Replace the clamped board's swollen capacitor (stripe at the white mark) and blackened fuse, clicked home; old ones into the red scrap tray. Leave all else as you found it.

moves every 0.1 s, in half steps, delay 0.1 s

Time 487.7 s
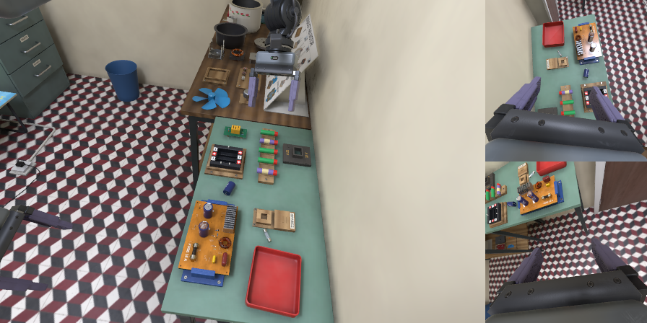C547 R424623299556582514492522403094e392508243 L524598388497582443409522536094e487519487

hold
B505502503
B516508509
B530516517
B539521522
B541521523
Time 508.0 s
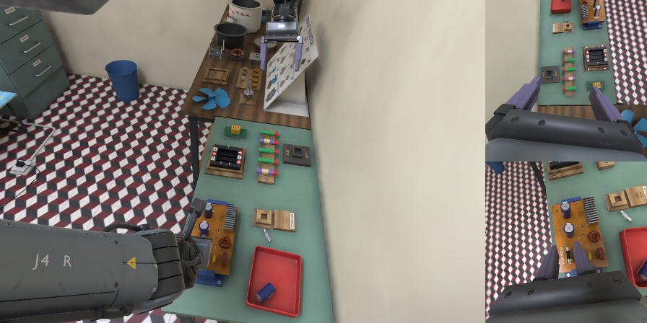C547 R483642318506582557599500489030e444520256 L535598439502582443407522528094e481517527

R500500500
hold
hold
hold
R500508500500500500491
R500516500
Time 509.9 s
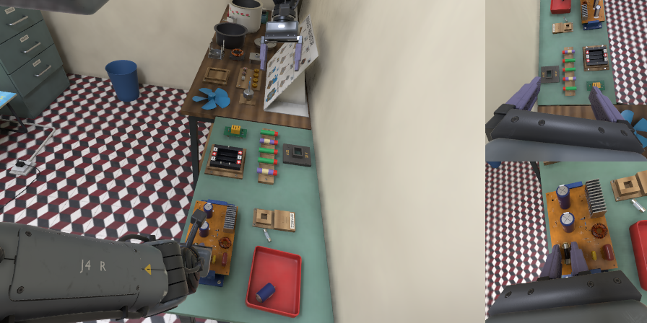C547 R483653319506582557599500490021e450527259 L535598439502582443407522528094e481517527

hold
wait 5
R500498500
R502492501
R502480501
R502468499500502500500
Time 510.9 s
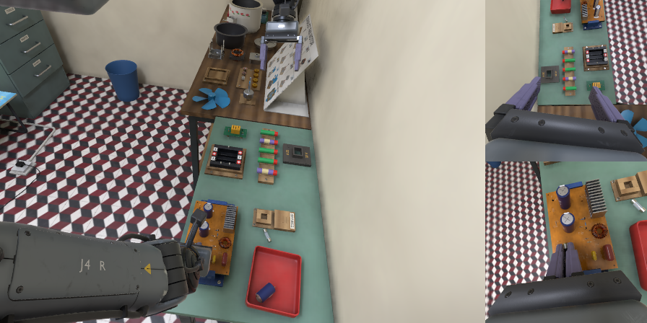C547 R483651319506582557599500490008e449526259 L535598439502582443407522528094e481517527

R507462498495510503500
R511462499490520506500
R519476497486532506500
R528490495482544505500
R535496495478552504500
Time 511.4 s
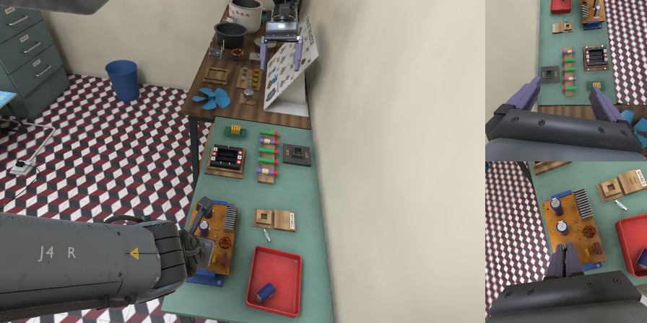C547 R487643318513587548595502470008e443521256 L535598439502582443407522528094e481517527

R537500494479558502500
R538502492482560499500
R535502493485560496500
R537500494486560492500e526512509
R535500493487560488500
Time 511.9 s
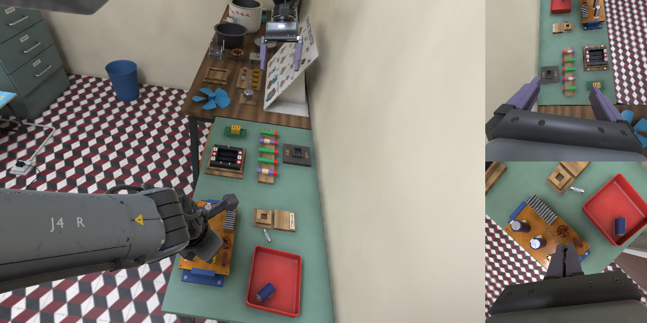C547 R496643316530593522569495428008e445523257 L535598439502582443407522528094e481517527

R537500494490560483500
R537500494493558481500
R541500493498558479500
R550502493501558475500
R564508495507558475500
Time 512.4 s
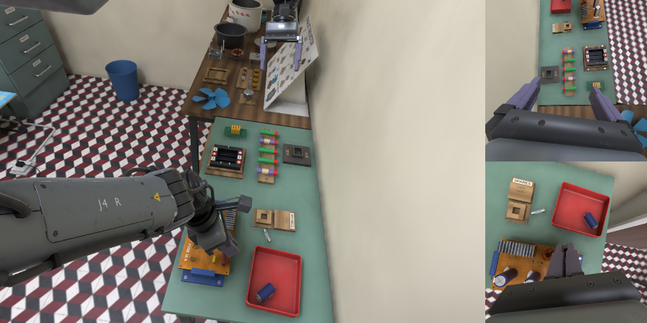C547 R508643313550586489511482402008e455532263 L535597439502582443407522528094e481517527

R578512496511558474500
R582518498513552475500
R575524498515546477500
R554534498513532483500
R534540499508518488500
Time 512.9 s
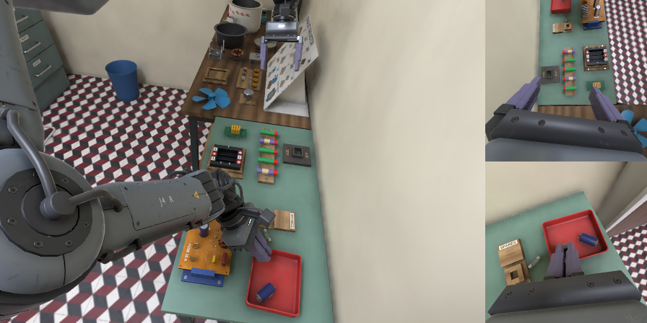C547 R528648312558576471460496409008e463545272 L535597439502582443407522528094e481517527

R515544500504508495500
R502542501501502498512e516520523
R500532500
R502518501
R498510499
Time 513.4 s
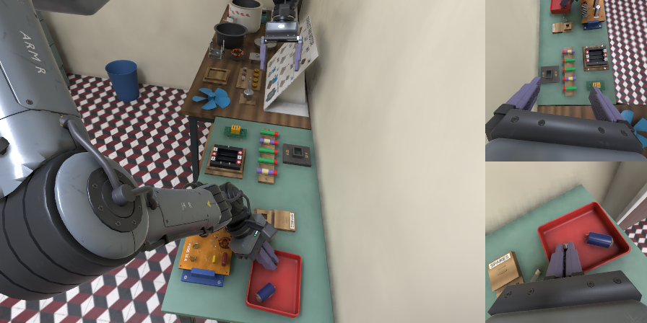C547 R531658312560574469454500411008e467550277 L535598439502582443407522528094e481517527

hold
hold
hold
hold
hold
R500490500
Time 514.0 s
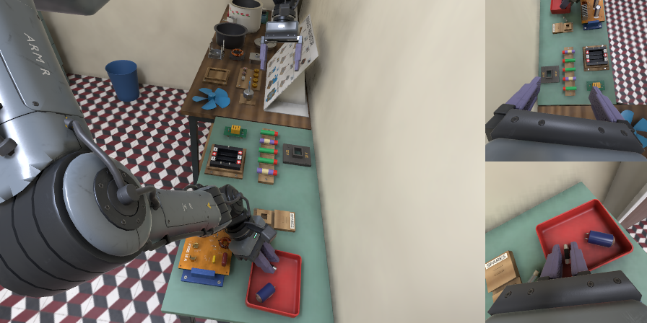C547 R531659312560574469454500411020e467551278 L535598439502582443407522528094e481517527

R500480500
R500464500
R501454504501504502518
R501458513505512505500
R500470523507522506500
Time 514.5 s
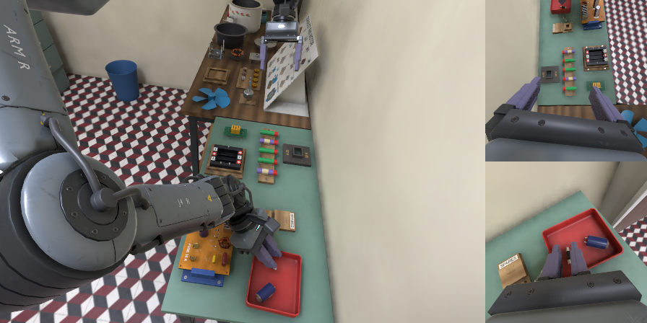C547 R531650313557576468451501413026e464547274 L535598439502582443407522528094e481517527

R497488532508532508500
R497502541508542508500
R497510547508548508500
R497512549506552508500
R496512545502550507500
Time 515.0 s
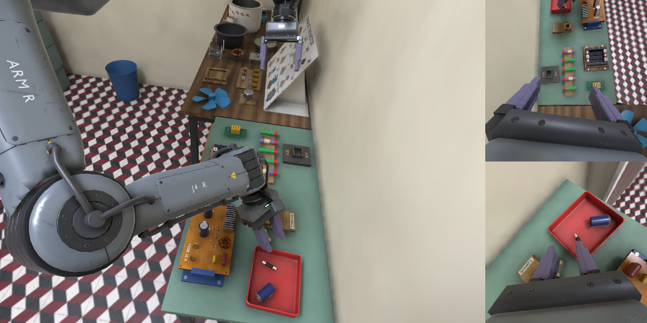C547 R531650324536582456420502440038e458569290 L535598439502582443407522528094e481517527

R495512540499546504500
R496508530498536501500
R499504520498522501500
R499500510500512500500
hold
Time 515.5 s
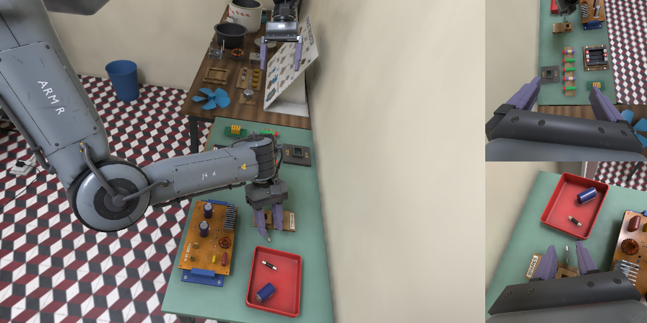C547 R530652331520583447406500465038e456579306 L535597439502582443407522528094e481517527

hold
hold
hold
R502504501500500500483
R502510499
R502516501
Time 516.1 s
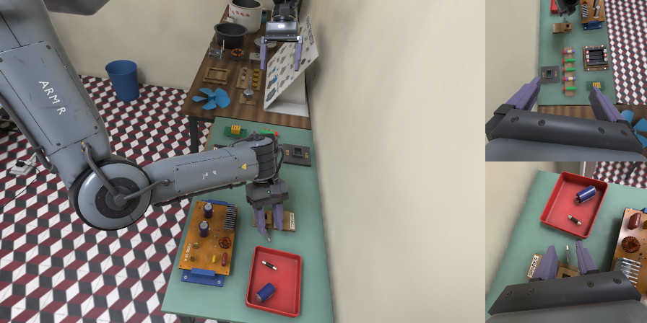C547 R530653331520583447406500465038e457579306 L535598439502582443407522528094e481517527

R500522500
R502526501500498500500
R502526499
R501522498
R500518500
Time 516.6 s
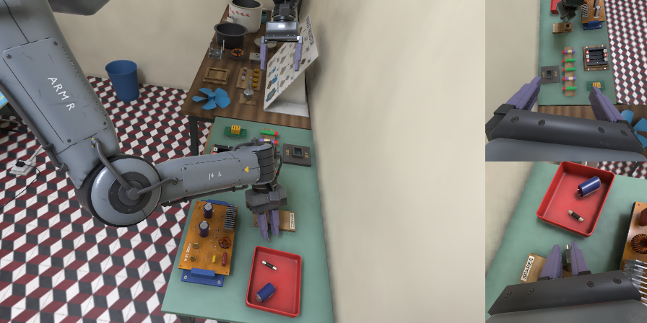C547 R531659331520582447407500464021e460578307 L535597439502582443407522528094e481517527

R502512501
R500508500
hold
hold
R500500500500500500479
hold
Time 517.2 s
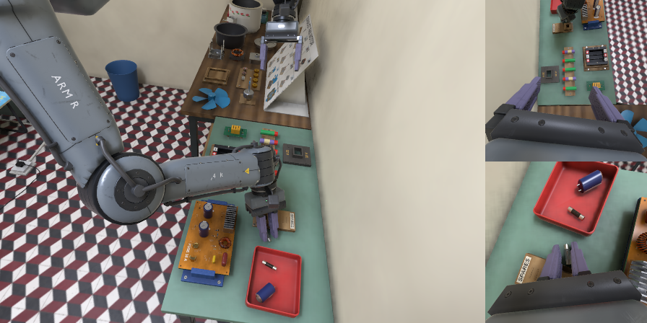C547 R531661331520582447407500464021e461577307 L535598439502582443407522528094e481517527

hold
hold
hold
hold
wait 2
R500486500
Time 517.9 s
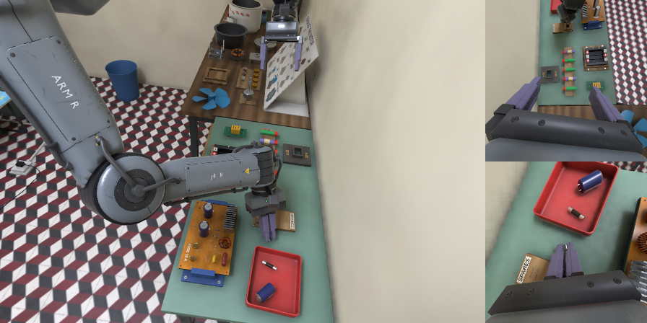C547 R531661331520582447407500464008e461577307 L535598439502582443407522528094e481517527

R498470499
R488454497500502500500
R474442491501506496500
R450442480502510494500
R429448470502514492500
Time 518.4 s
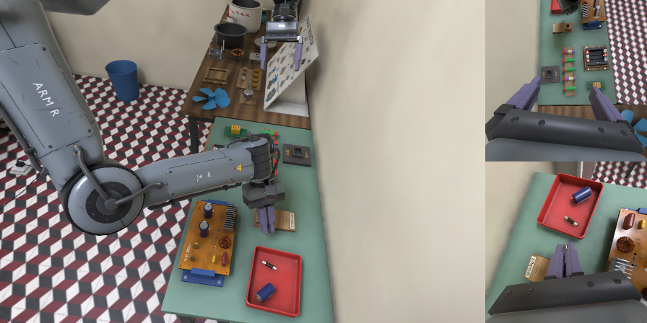C547 R525648329520583448405503468008e450580303 L535597439502582443407522528094e481517527

R414460464502520492500
R405470461502524494500
R397482459502528501500
R395494459501532504500
R400506462498534508500
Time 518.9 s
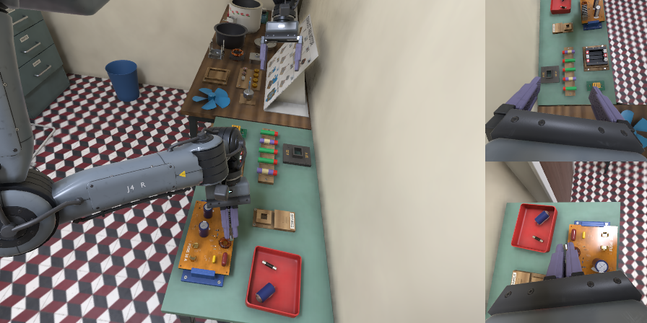C547 R501641321512584446401507488008e428581298 L535597439502582443407522528094e481517527

R411516467495532509500
R436526476495524509500e466494497
R462532486498514506500e491492489
R483528493499506502500e503494490
R494520498e508496492
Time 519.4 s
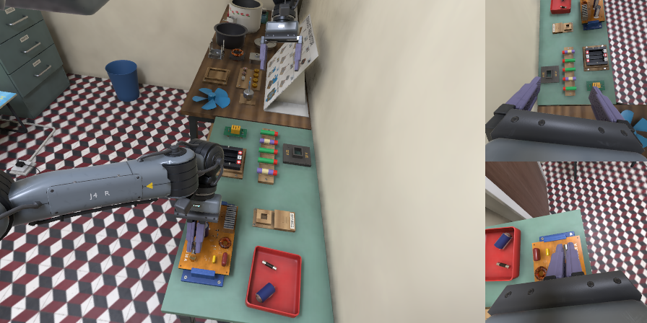C547 R483647314494582444401500510008e414580296 L535597439502582443407522528094e481517527

R500510500e507498496
Re502500499
hold
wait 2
R500502500
R499506502
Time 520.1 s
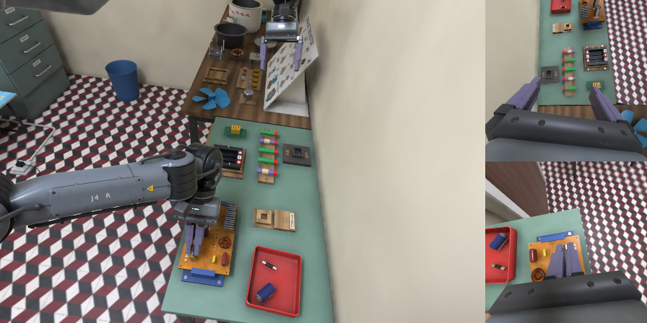C547 R483649314494582444401500510008e415579296 L535598439502582443407522528094e481517527

R501508502
R502508501
R500510500
R498514499
R500514500
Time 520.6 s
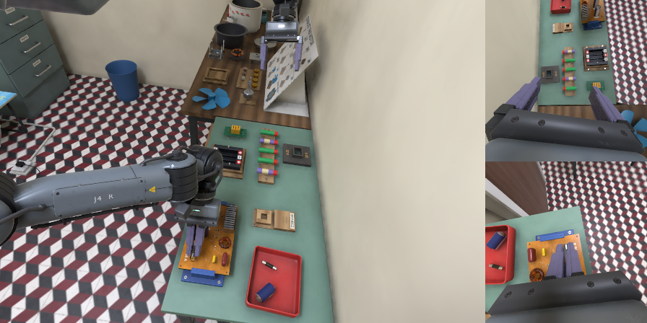C547 R483651314494582444401500510008e417580296 L535598439502582443407522528094e481517527

R500514500
R500516500
R500514500
hold
hold
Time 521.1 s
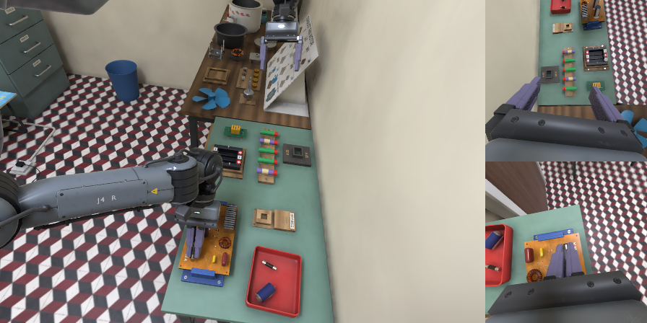C547 R483653314494582443401500510008e417580296 L535598439502582443407522528094e481517527

hold
R500512500
R500510500
R500508500
R500506500
R499504502
R499502502502500501514
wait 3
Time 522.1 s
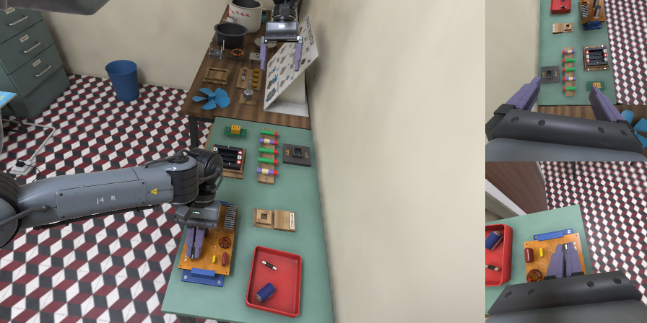C547 R483653314494582444401500510008e417580296 L535597439502582443407522528094e481517527

hold
hold
R502498499
R502492501
R500484500
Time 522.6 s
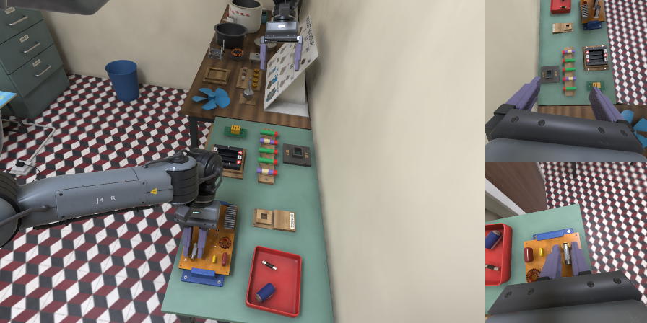C547 R483653314494583444401500510022e417580296 L535597439502582443407522528094e481517527

R494470500
R489460501
R494472500e495490486
Re514486473
Re520486472
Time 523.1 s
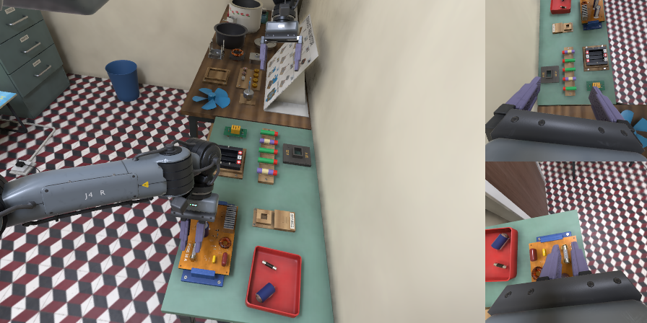C547 R481646315494583444401500510022e414579295 L535597439502582443407522528094e481517527

Re521486477
Re523486477
Re525486478
R500500500e526488482
R500500500500500500540e525488484
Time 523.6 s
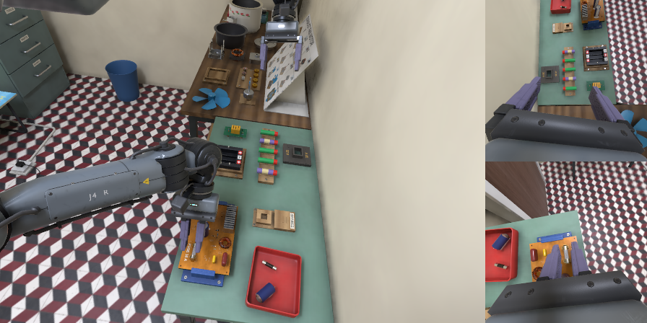C547 R481645315494583444401500510022e421574287 L535597439502582443407522528094e481517527

R489480501500500500540e516484480
R472450503500500500540
R460436502498500499540
R456436502498500499540
R464448503500500500535
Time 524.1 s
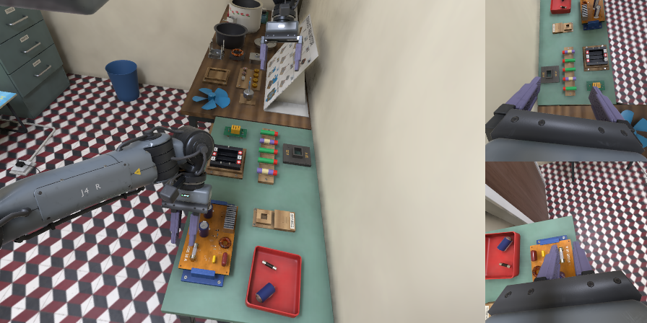C547 R475635315495582444401500510042e421567279 L535598439502582443407522528094e481517527

R475466501e501482482
R485482500e507490489
Re503496497
hold
hold
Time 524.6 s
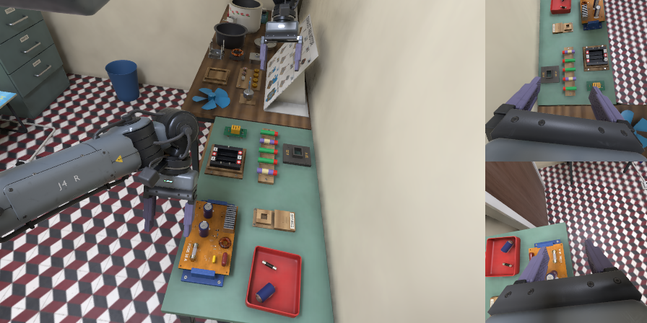C547 R470628316495583444401500510070e421564276 L535597439502582443407522528094e481517527

hold
hold
hold
hold
hold
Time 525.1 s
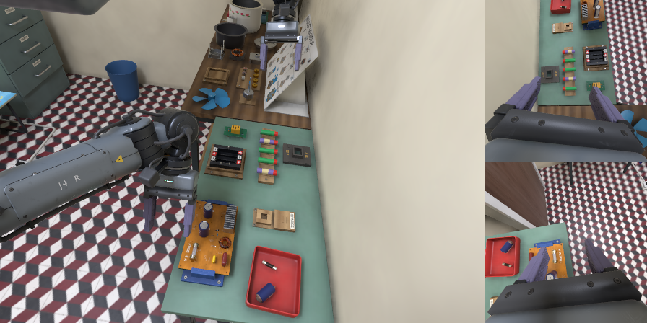C547 R470628316495583444401500510070e421564276 L535598439502582443407522528094e481517527

hold
hold
hold
hold
hold
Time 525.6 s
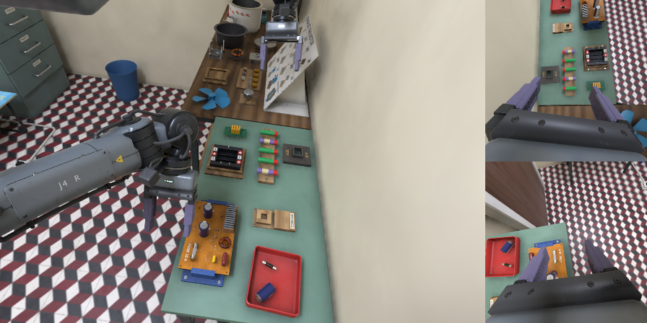C547 R470628316495583444401500510070e421564276 L535598439502582443407522528094e481517527

done
